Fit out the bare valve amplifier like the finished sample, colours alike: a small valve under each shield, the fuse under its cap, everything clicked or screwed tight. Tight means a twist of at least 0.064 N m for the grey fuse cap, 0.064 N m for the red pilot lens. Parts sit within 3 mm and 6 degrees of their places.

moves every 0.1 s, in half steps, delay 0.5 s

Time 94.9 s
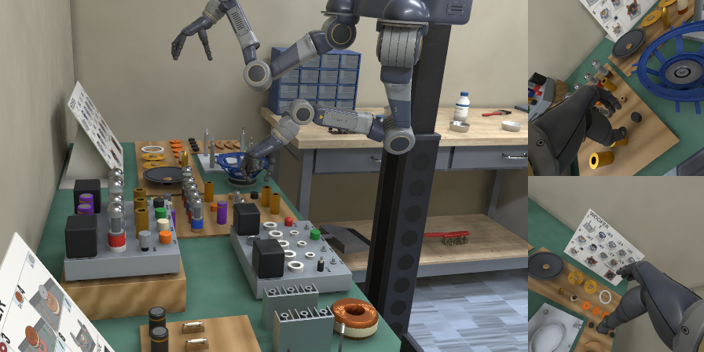C519 R440556716500600500403500475096t515488623i521606624m504606625r487607622l472604602e498566698 L500632627500600500600500509036t515478624i524428626m506428625r490460566l478461560e603594634

hold
hold
hold
L504498499
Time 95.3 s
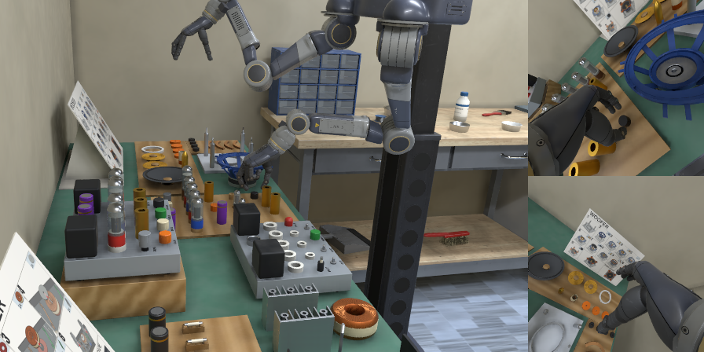C519 R440556716500600500403500475096t515488623i521606624m504606625r487607622l472604602e498566698 L499639630500600500600500508036t515478624i524428626m506428625r490460566l478461560e603594634

hold
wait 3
L501498499
hold
hold
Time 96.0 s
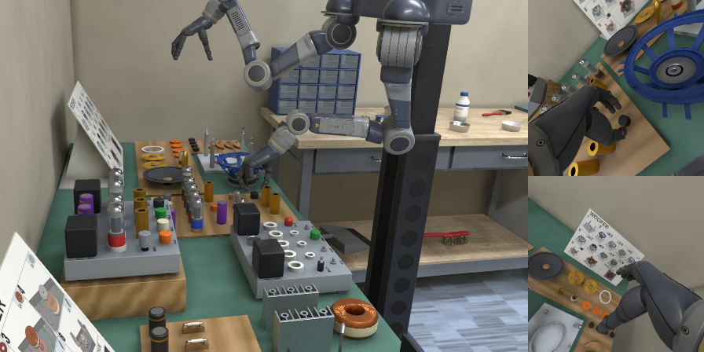C519 R440556716500600500403500475096t515488623i521606624m504606625r487607622l472604602e498566698 L499639630500600500600500508036t515478624i524428626m506428625r490460566l478461560e603594634

hold
L504508499
L504520499t500496500i500506500m500505500
L501526499t500495500i500507500
L501526499t500495500i500507500m500505500
L503518497t500496500i500507500m500505500
Lt500496500i500507500m500505500
Lt500496500i500507499m500505500
Lt500496500i499507499m500505500
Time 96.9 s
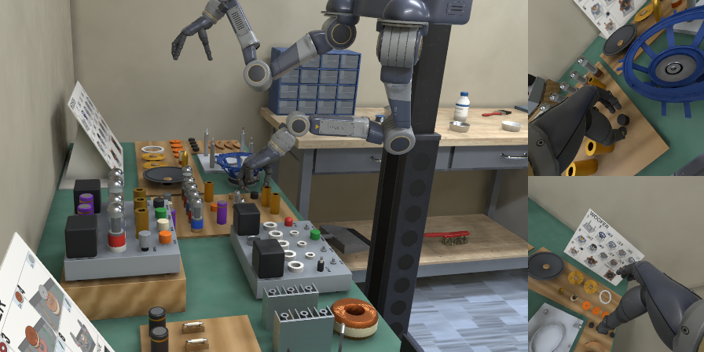C519 R440556716500600500403500475096t515488623i521606624m504606625r487607622l472604602e498566698 L499641630500600500600500508034t515478624i524429626m506429625r490460566l478461560e603594633

Lt500501500i499502500m500503500
Lt501493498i499504499m500503498l501500499
Lt502485496i499506497m500505497r500500497l501500498
Lt502483495i499508497m500505497l501500497e499508487
